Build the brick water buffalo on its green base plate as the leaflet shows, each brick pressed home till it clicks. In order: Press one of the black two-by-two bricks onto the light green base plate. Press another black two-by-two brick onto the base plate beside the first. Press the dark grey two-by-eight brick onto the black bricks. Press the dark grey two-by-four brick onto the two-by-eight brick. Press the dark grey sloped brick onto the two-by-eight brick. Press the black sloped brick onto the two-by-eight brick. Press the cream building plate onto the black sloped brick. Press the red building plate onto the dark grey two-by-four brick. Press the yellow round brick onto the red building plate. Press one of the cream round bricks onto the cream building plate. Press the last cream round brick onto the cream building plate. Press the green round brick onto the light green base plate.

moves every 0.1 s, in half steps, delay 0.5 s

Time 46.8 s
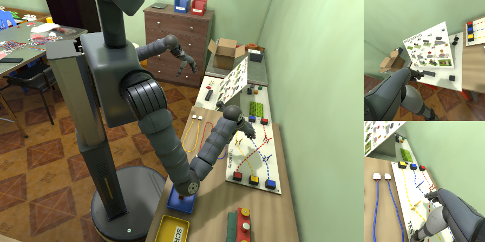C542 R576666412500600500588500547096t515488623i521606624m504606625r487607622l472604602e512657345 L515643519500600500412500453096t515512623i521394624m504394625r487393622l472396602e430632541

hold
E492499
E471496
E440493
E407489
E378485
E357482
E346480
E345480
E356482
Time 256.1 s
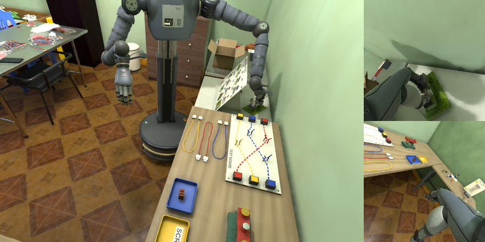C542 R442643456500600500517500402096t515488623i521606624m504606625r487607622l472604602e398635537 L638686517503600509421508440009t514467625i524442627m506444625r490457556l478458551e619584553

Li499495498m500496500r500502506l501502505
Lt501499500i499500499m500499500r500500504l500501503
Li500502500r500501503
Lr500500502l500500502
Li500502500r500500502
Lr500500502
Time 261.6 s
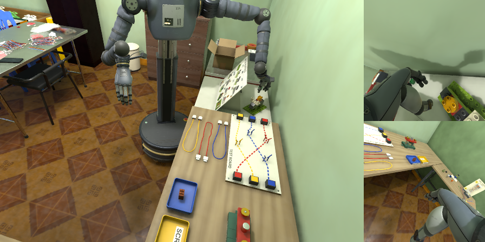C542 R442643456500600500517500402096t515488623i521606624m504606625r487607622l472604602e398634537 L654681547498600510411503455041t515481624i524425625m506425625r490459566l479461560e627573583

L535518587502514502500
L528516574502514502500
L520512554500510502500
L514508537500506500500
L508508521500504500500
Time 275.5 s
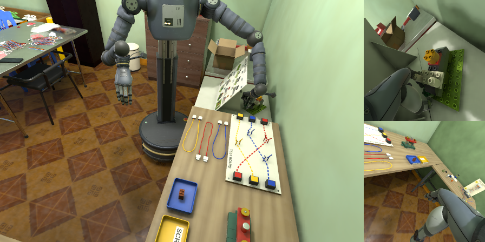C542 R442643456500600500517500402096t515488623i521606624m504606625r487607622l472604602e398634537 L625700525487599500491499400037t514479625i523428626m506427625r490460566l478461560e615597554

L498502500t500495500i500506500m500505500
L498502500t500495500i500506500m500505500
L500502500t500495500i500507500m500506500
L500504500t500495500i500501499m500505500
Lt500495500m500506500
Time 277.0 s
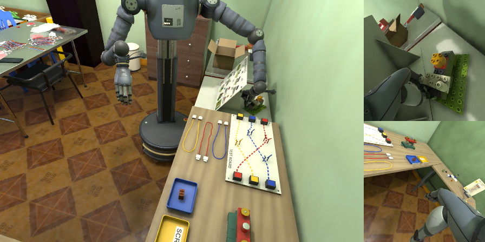C542 R441643456500600500517500402096t515488623i521606624m504606625r487607622l472604602e398634537 L625698526492600499496499400000t515459624i524442625m506449624r490460566l479461559e616595555

L497522490t501491497m500504498r500499497l501499498
L497516490i499503500r500500498l500500498e497500492
L497508490t500498498i500498500m501499499r500500501l501500500
L497500492t500511501i501491501m501489501r500499503l500500502
L498492496t499519502i501487502m500488501r500500504l500500505
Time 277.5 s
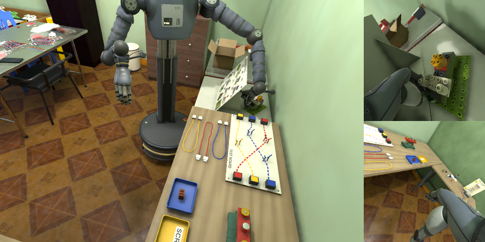C542 R441643456500600500518500402096t515488623i521606624m504606625r487607622l472604602e398634537 L625699527493600501496500400000t516456622i523447623m505449624r490460561l479461555e616596555

L500486500t499519503i501486502m500485502r500501503
L500482502t499512501i500492501m500490501r500500502l500500504
L500482502t500505500m500494500r500500502l500500502
L500488500
Lr500500502
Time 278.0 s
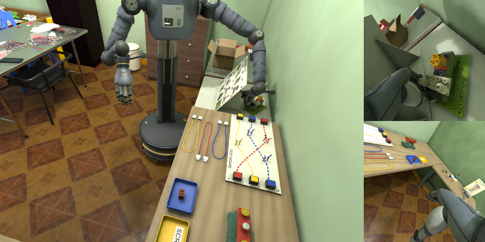C542 R442643456500600500517500402096t515488623i521606624m504606625r487607622l472604602e398635537 L625698526492600500496499400000t516457622i523443624m506446624r490460560l479461554e616595555

hold
hold
hold
L500480500
L500458500
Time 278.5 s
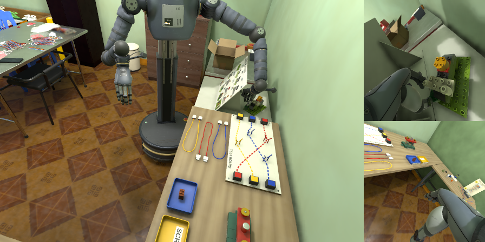C542 R442643456500600500517500402096t515488623i521606624m504606625r487607622l472604602e397634537 L625694526491600499496499400030t515475624i524430626m506431625r490460565l478461560e618592556

L500432500
L500414500502500502500
L500408500509500505500
L502414498515500511500
L502416496513500513500
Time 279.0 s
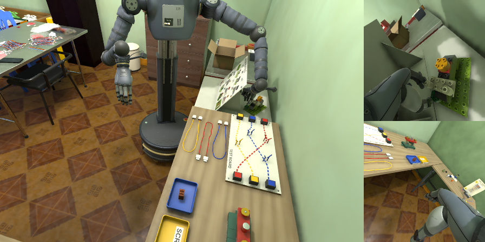C542 R442643456500600500517500402096t515488623i521606624m504606625r487607622l472604602e398634537 L625692526491600499496499400030t515476624i524430626m506431625r490460566l478461560e619591557

L502416498507502509500
L498422502498502496500
L496434504489502487500
L496456502488500485500
L498474500493498489500
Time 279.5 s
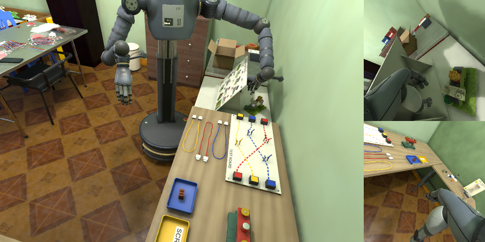C542 R442643456500600500517500402096t515488623i521606624m504606625r487607622l472604602e398634537 L625667525485599507496506400030t515476624i524430626m506431625r490460566l478461560e623580563

L500490498497498492500
L500498500498498496500
hold
hold
L500500500
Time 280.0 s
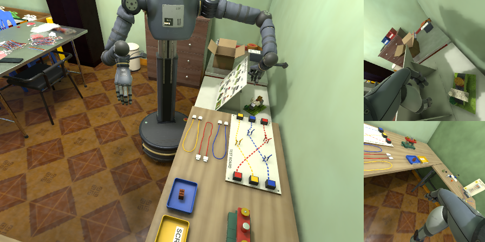C542 R442643456500600500517500402096t515488623i521606624m504606625r487607622l472604602e398634537 L624652526493600500495500400030t515476624i524430626m506431625r490460566l478461560e626574571

hold
hold
hold
hold
hold
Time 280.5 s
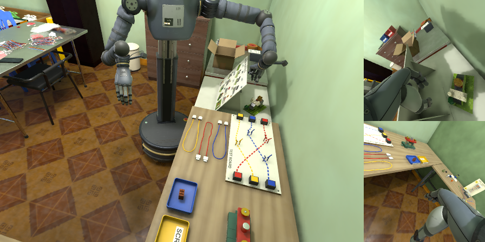C542 R442643456500600500517500402096t515488623i521606624m504606625r487607622l472604602e398634537 L625652526495600499496499400030t515476624i524430626m506431625r490460566l478461560e626573572

hold
hold
hold
hold
hold
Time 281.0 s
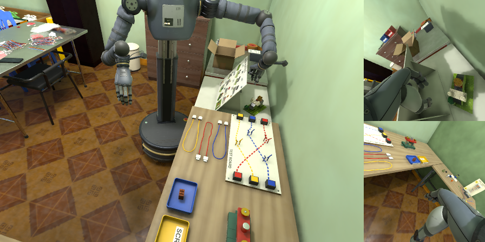C542 R442643456500600500517500402096t515488623i521606624m504606625r487607622l472604602e398634537 L625652526495600499496499400030t515476624i524430626m506431625r490460566l478461560e626573572

hold
hold
hold
hold
hold
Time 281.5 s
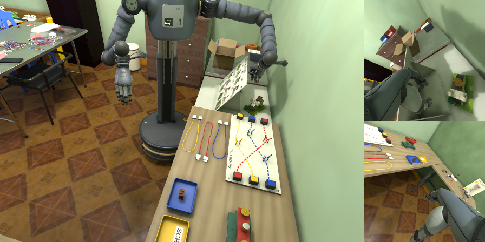C542 R442643456500600500517500402096t515488623i521606624m504606625r487607622l472604602e398634537 L625652526495600499496499400030t515476624i524430626m506431625r490460566l478461560e626573572

done
